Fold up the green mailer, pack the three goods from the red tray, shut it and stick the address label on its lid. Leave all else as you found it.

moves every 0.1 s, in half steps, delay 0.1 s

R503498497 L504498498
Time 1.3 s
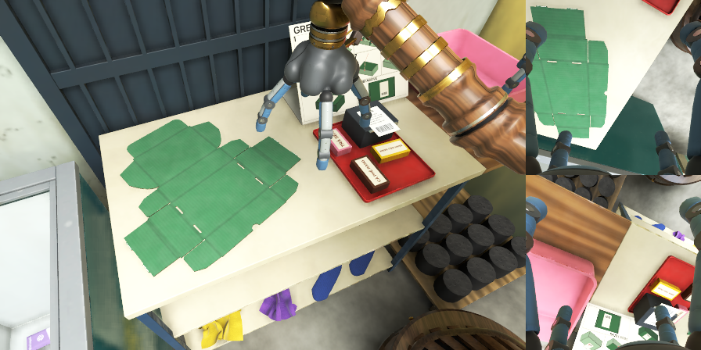C552 R669614409500600500400500494195t500390679i609500679m500609679r391500679e760551356 L524611375500600500600500506195t500610679i610500679m500390679r390500679e596575307

B499502501
B498507504
B496513508
R497498497 L496500495 B493520513
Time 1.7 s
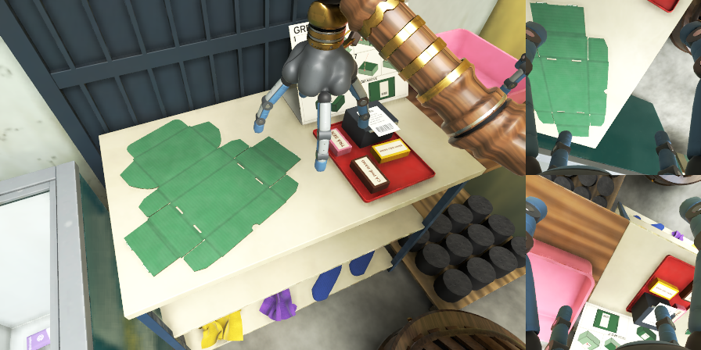C552 R668614408500600500400500494195t500390679i609500679m500609679r391500679e758551356 L522611374500600500600500506195t500610679i610500679m500390679r390500679e594575306

B491527517
B489533521
B487538524
B486543527
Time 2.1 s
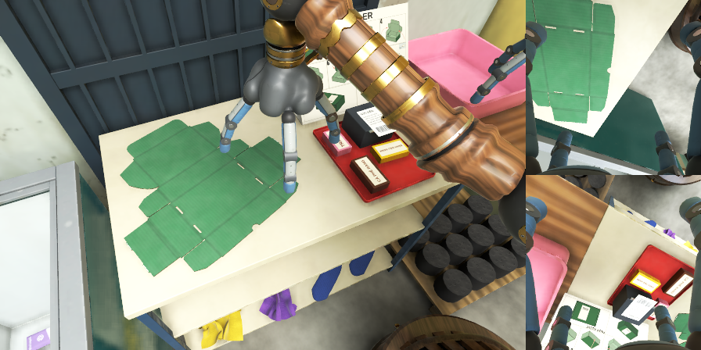C552 R646614402500600500401500488195t500390679i609500679m500609679r391500679e742551356 L503611358500600499599500512195t500610679i610500679m500390679r390500679e581575298

B484547529
B482551532
B481554534
B481556536
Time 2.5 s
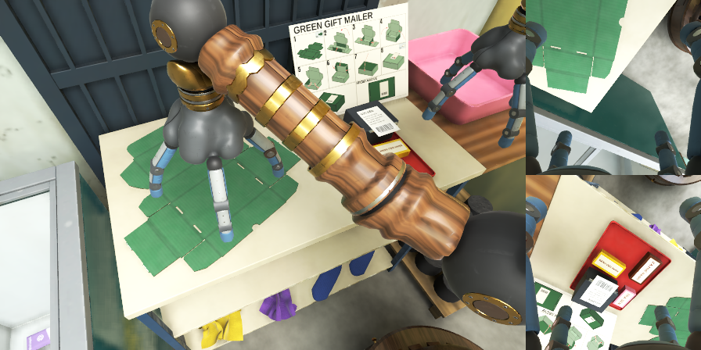C552 R612614390500600500402500479195t500390679i609500679m500609679r391500679e713551353 L473611333500600500598500521195t500610679i610500679m500390679r390500679e558575281

B480558537
B480559537
B480558537
B480557537
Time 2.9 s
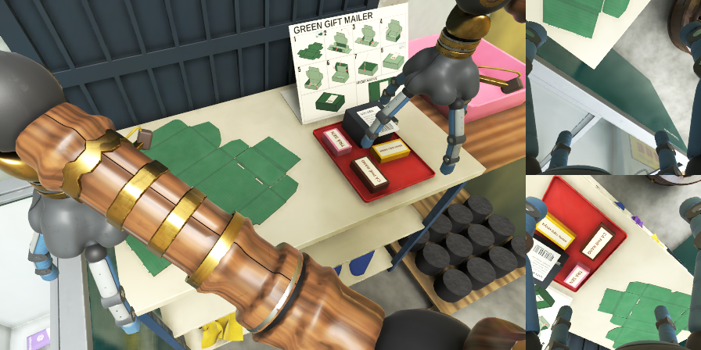C552 R572614371500600500405500468195t500390679i609500679m500609679r391500679e678551346 L441611298500600500595500532195t500610679i610500679m500390679r390500679e532575256

B480556536
B481554534
B483551532
B484547530
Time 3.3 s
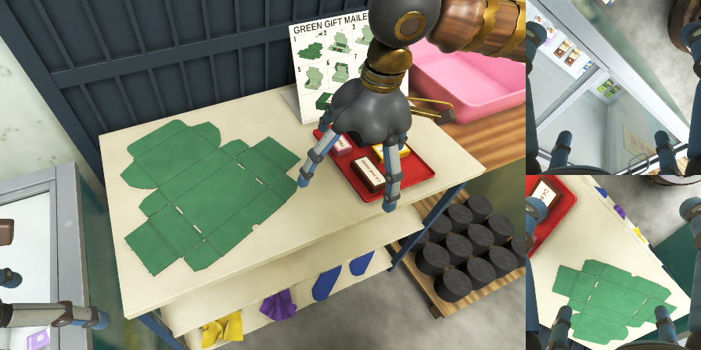C552 R537614348500600500409500457195t500390679i609500679m500609679r391500679e644551335 L414611262501600500590500543195t500610679i610500679m500390679r390500679e509575230

B486542527
B487537524
B489532520
B491527516
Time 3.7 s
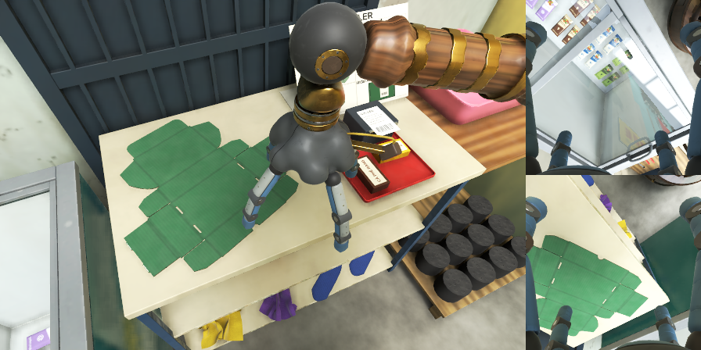C552 R513614330500600500413500450195t500390679i609500679m500609679r391500679e619551325 L397611234501600500587499550195t500610679i610500679m500390679r390500679e494575208

B494520513
B496513509
B498507504
hold
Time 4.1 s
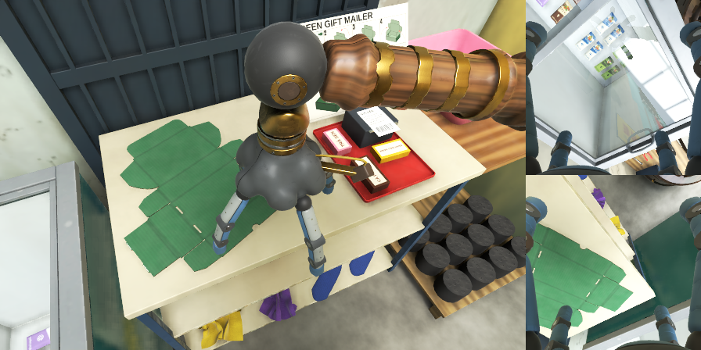C552 R503614321500600500415500447195t500390679i609500679m500609679r391500679e608551319 L391611222501600500585499553195t500610679i610500679m500390679r390500679e487575197

hold
hold
hold
hold
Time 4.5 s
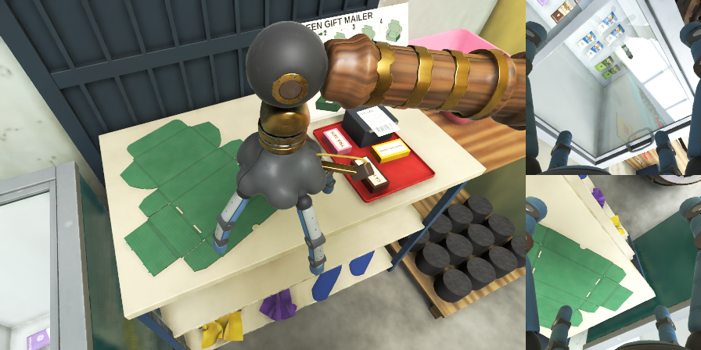C552 R503614321500600500415500447195t500390679i609500679m500609679r391500679e607551318 L391611222500600500585500553195t500610679i610500679m500390679r390500679e486575197

R502482543500496500500t500503500i497500500m500497500r503500500 Lt500497500i497500500m500503500r503500500
R504466591500492500500t500509500i491500500m500491500r509500500 Lt500491500i491500500m500509500r509500500
R505460610500492500500t500512500i488500500m500488500r511500500 Lt500488500i488500500m500512500r512500500
R505460610500492500500t500510500i489500500m500489500r511500500 Lt500490500i489500500m500511500r511500500
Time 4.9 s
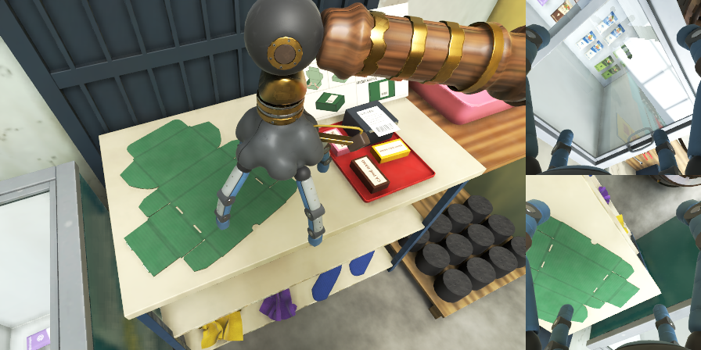C552 R503610334501600500417500444187t500396679i603500679m500603679r397500679e607547322 L391611221500600500585500553188t500604679i604500679m500396679r396500679e486575197

R504460608501492502500t500508500i489500500m500489500r511500500 Lt500492500i489500500m500511500r511500500
R504460604501492502500t500505500i489500500m500489500r511500500e488446541 Lt500495500i489500500m500511500r511500500
R505458601501494502500t500505500i489500500m500489500r511500500e484444541 Lt500495500i489500500m500511500r511500500
R504458604501494502500t500506500i496500500m500496500r504500500 Lt500494500i489500500m500511500r511500500
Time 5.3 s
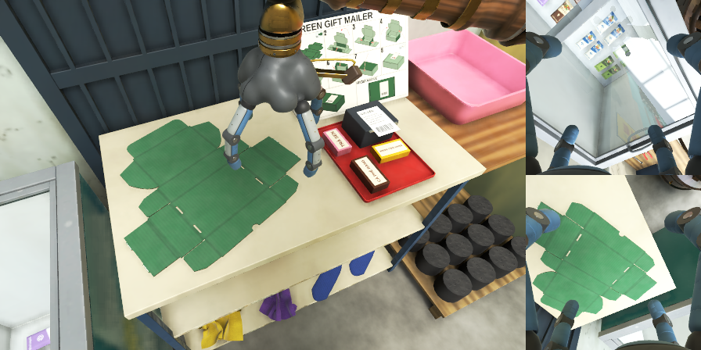C552 R503602355500600500420500440165t500406679i591500679m500591679r409500679e605536332 L391611222500600500585500553166t500594679i592500679m500408679r408500679e486575197

R505460606501492502500t500507500i496500500m500496500r504500500 Lt500493500i489500500m500511500r511500500
R505460606502492499500t500508500i497500500m500497500r503500500 Lt500492500i489500500m500511500r511500500
R504460604502492499500t500504500i487500500m500487500r513500500 Lt500492500i489500500m500511500r511500500
R503460602503492501500t500498500i499500500m500499500r501500500 Lt500491500i488500500m500512500r512500500
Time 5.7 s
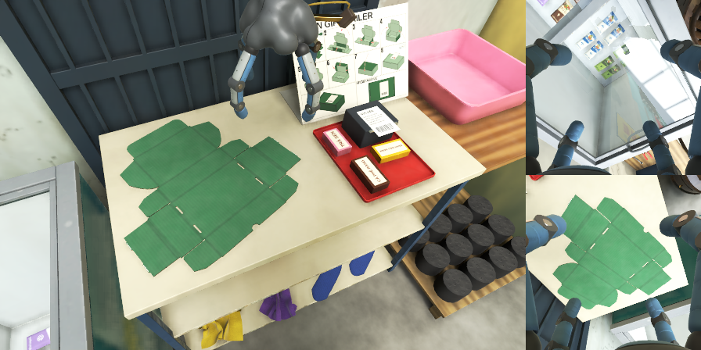C552 R504593382501600499425500434149t500415679i584500679m500584679r416500679e600524339 L391611221500600500585500553142t500585679i577500679m500423679r423500679e486575197

R504460604503492501500t500501500i501500500m500501500r500500499 Lt500491500i488500500m500512500r512500500
R505462597503492501500r496500500 Lt500491500i488500500m500512500r512500500
R505476557 Lt500491500i488500500m500512500r512500500
R503492516 Lt500490500i488500500m500512500r512500500
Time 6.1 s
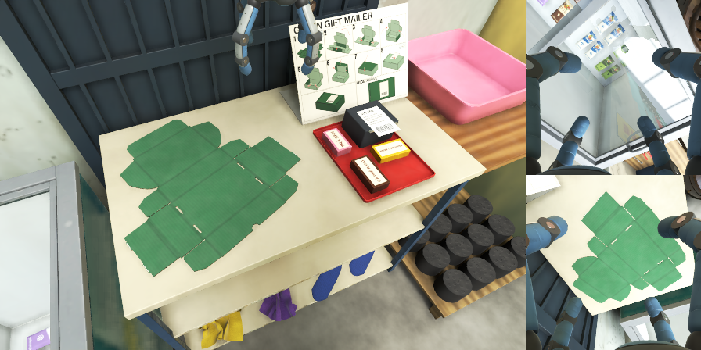C552 R504585402500600499429499430147t500416679i582500679m500582679r418500679e590511343 L391611221500600500585500553120t500575679i565500679m500435679r435500679e486575197

R504498498 Lt500488500i488500500m500512500r512500500
Lt500488500i487500500m500513500r513500500
Lt500488500i487500500m500513500r513500500
Lt500487500i487500500m500513500r513500500
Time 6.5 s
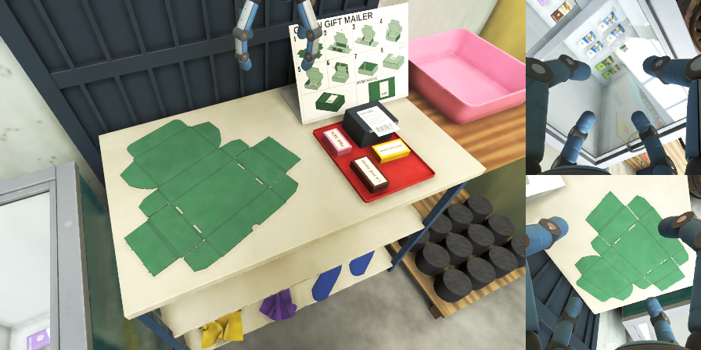C552 R504584404500600500429500430146t500417679i583500679m500583679r417500679e589510343 L391611221500600500585500553089t500560679i549500679m500451679r451500679e486575197

R505500497 Lt500487500i487500500m500513500r513500500
Re496490502 Lt500487500i488500500m500512500r512500500
Lt500487500i494500500m500506500r506500500
Lt500487499i496500499m500504499r504500499
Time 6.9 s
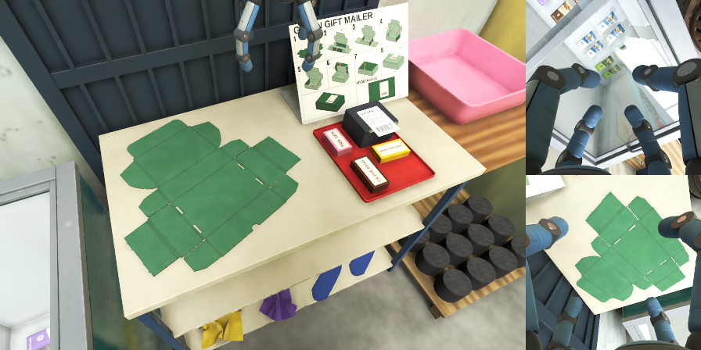C552 R504585404500600500429500430146t500417679i583500679m500583679r417500679e590509344 L391611221500600500585500553059t500544679i535500679m500465679r465500679e486575197

Lt500496498i493500497m500507497r507500497
Lt500489495i480500491m500520491r520500491
L503498501t500497500i500500501m500500501r500500501
L502496504500502500500t500491498i491500496m500509496r509500496
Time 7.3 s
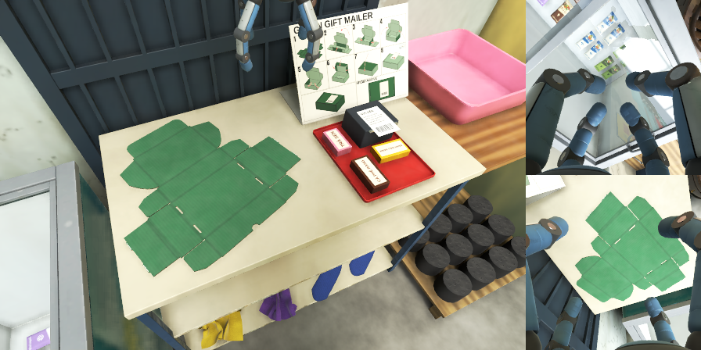C552 R504585404500600500429500430146t500417679i583500679m500583679r417500679e590509344 L391611221500600500585500553035t500532676i523500675m500477675r477500675e486575197

L502494508501504502500t500505503i511500505m500489505r489500505
L501492513501506502500t500502501i504500501m500496501r496500501
L502490519501508502500t500503502i509500503m500491503r491500503
L501486526502510504500t500499501
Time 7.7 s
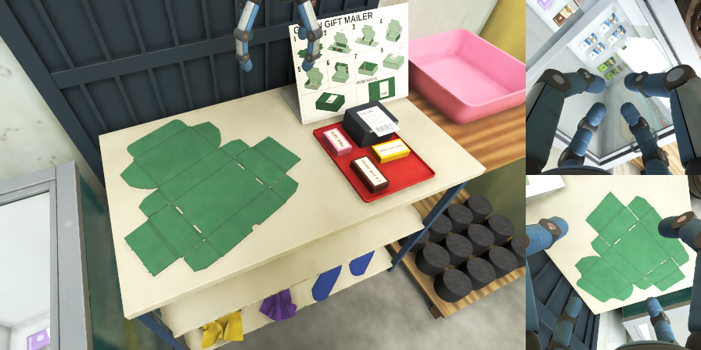C552 R504585404500600500429500430146t500417679i583500679m500583679r417500679e590509344 L391610224500600500587500549042t500533678i528500678m500472678r472500678e486575197

L500482533501512506500i503500501m500497501r497500501
L501480539501516506500
L502478547503518505500e488496508
L502476552503520507500e487494506
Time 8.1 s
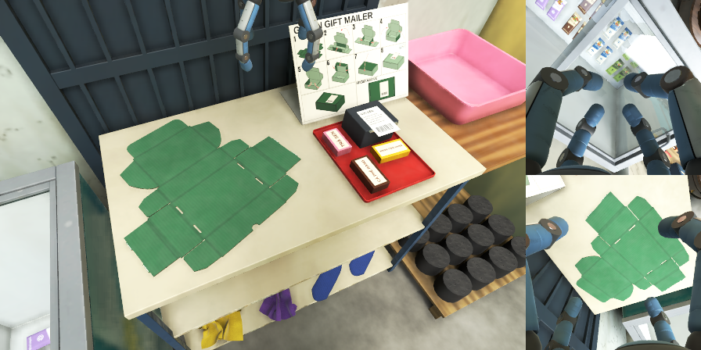C552 R504585404500600500429500430146t500417679i583500679m500583679r417500679e590509344 L390607232496600501592503540044t500532679i532500679m500468679r468500679e485574199

L504472556502522508500e489494510
L509470562502526508500e489494514
L511468566502528510500e490494516
L514466573502528510500e488494517
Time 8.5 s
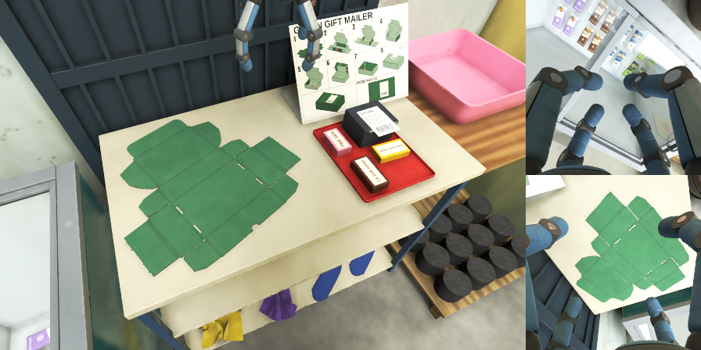C552 R504585404500600500429500430146t500417679i583500679m500583679r417500679e590509344 L391601246490599503597509522044t500532679i532500679m500468679r468500679e484573200

L518464577502530510500e486492517
L521462578503534512500e488492517
L525462583503536512500e488492517
L532462584501538513500e486492517
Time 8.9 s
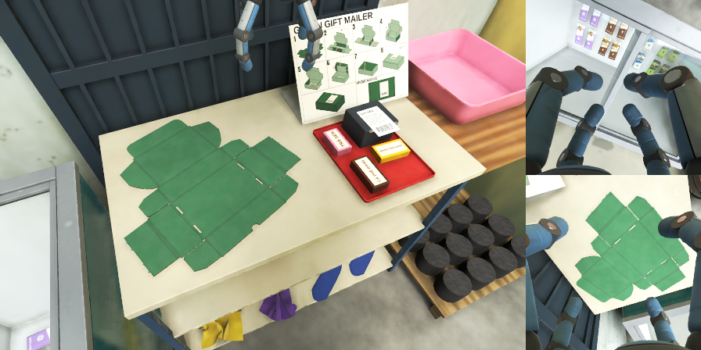C552 R504585404500600500429500430146t500417679i583500679m500583679r417500679e590509344 L394593264483598508598517498044t500532679i532500679m500468679r468500679e482572203

L540460585501538513500e486490517
L546458589501540513500e486490517
L553460590502542514500e484490518
R503498497 L558462588502544514500e486492517
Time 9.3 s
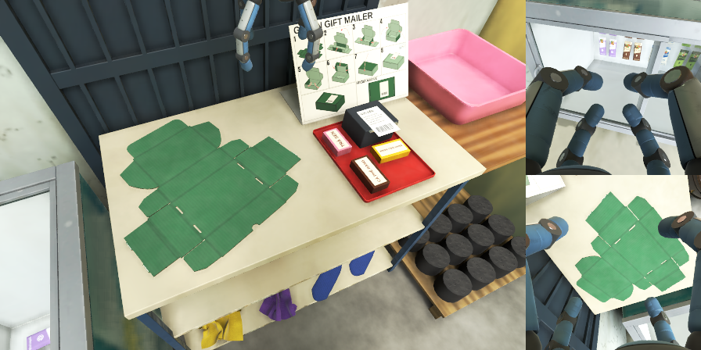C552 R504585404500600500429500430146t500417679i583500679m500583679r417500679e590509344 L403584284476596514591527469044t500532679i532500679m500468679r468500679e479571207

L566462586500546515500e487490519
L574462585500546515500e487488519
L581468579498548514500e486488517
L586470577499548516500e484488518
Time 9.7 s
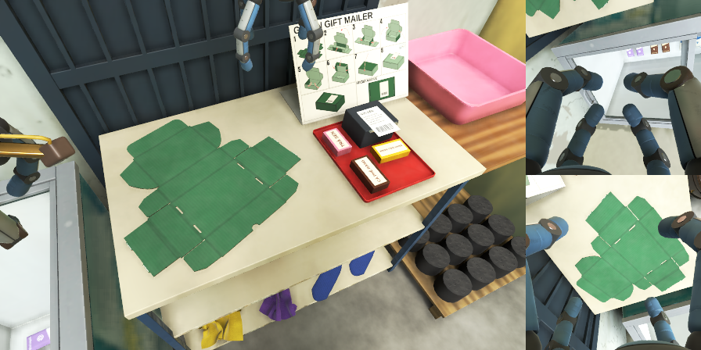C552 R504585404500600500429500430146t500417679i583500679m500583679r417500679e590509344 L418576304472593523571536439044t500532679i532500679m500468679r468500679e478569210

L594470575500546515500e484488518
L598468574501542517500e484486523
L599464571503536521500e481484526
L600462568505534520500e480482527
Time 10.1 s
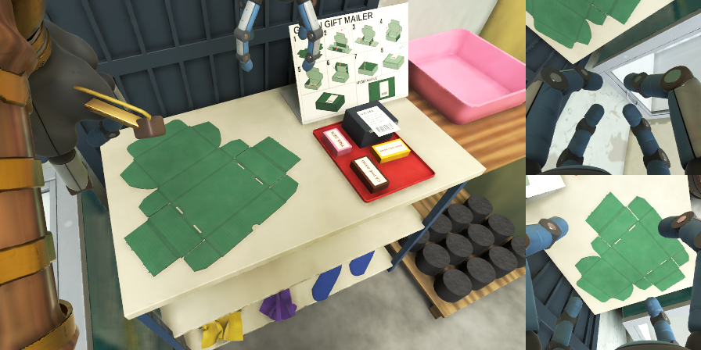C552 R504585404500600500429500430146t500417679i583500679m500583679r417500679e590509344 L436570320469590531545542421044t500532679i532500679m500468679r468500679e475567214

L597462563506534522500e476478529
L593462554505534524500e473476528
L592466546504534527500e471474529
L589470540504534527500e469472528
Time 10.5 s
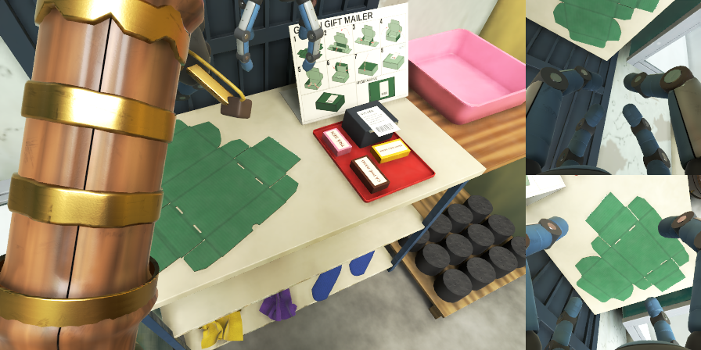C552 R504585404500600500429500430146t500417679i583500679m500583679r417500679e591509344 L457562334462583542515550415044t500532679i532500679m500468679r468500679e470563220

L589476531502536528500e471472527
L591482524502536528500e472472524
L590490518502534528500e472470524
L586498509500534529500e471470522
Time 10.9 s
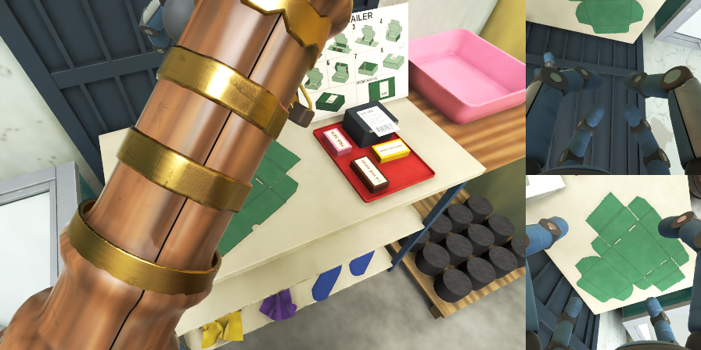C552 R504585404500600500429500430146t500417679i583500679m500583679r417500679e591509344 L477556343457573554480550416044t500532679i532500679m500468679r468500679e464557225

L578502501500534529500e471470518
L562504496498534529500e467470515
L543506489496532535500e463466511
L530510484495530537500e460464508
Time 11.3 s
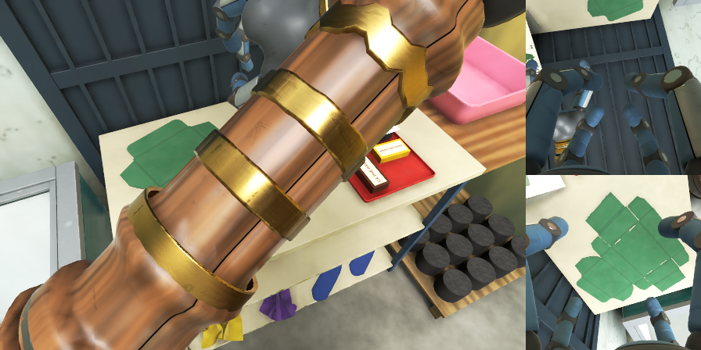C552 R504585404500600500429500430146t500417679i583500679m500583679r417500679e591509344 L496557345456561566445539426044t500532679i532500679m500468679r468500679e458550230

L522514481494528536500e460464505
L518518476494526534500e460466505
L514520474492526535500e461464502
L511526471492526535500e463464502
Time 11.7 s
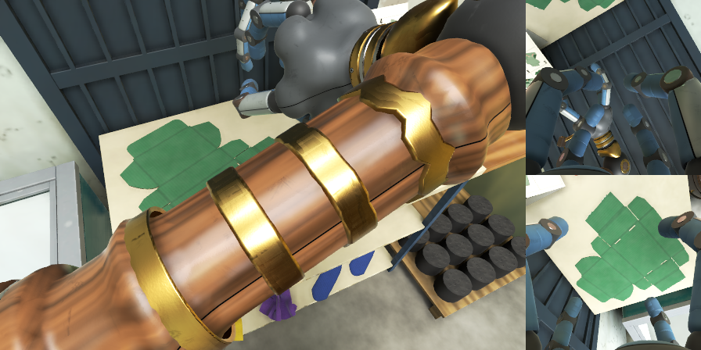C552 R504585404500600500429500430146t500417679i583500679m500583679r417500679e590509344 L500560341455551573422517440044t500532679i532500679m500468679r468500679e449542231

L505528469492524535500
L502530466491522533500
L498532463490522531500
L494534463489520529500
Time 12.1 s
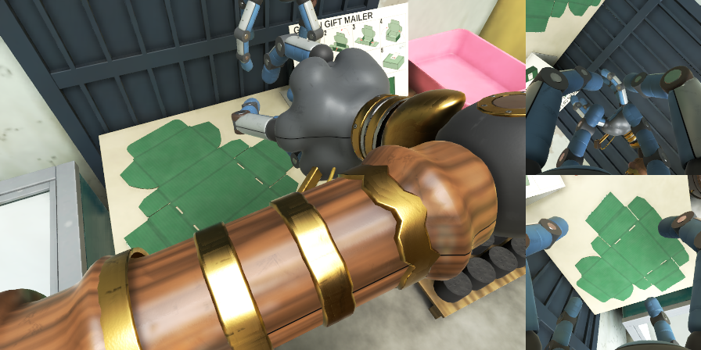C552 R504585404500600500429500430146t500417679i583500679m500583679r417500679e591509344 L502567334456544578411491455044t500532679i532500679m500468679r468500679e441535231

L491532462490518527500
L489532461490518527500
L486532460489518525500
L484530461489516525500
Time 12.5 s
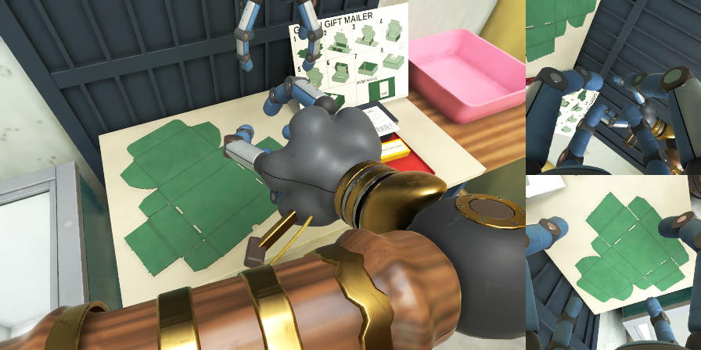C552 R504585404500600500429500430146t500417679i583500679m500583679r417500679e591509344 L499574326459540582410468470044t500532679i532500679m500468679r468500679e435528229

L482528462490514522500
L483528464490512520500
L483526464491512518500
L482522466492510517500
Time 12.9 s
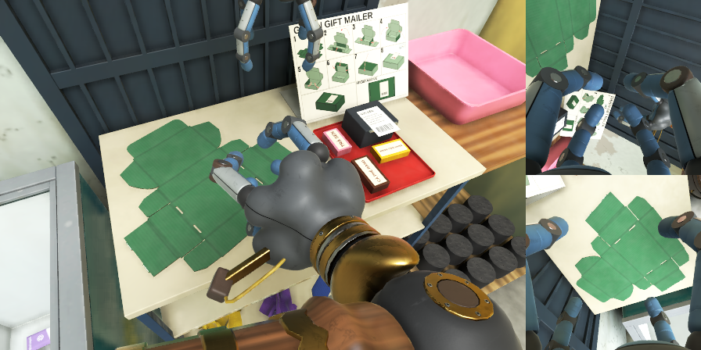C552 R504585404500600500429500430146t500417679i583500679m500583679r417500679e591509344 L495581318461540583414452483044t500532679i532500679m500468679r468500679e430522228

L482520466492508517500
L484518470492508515500
L486516474492508512500
L487512477493506510500
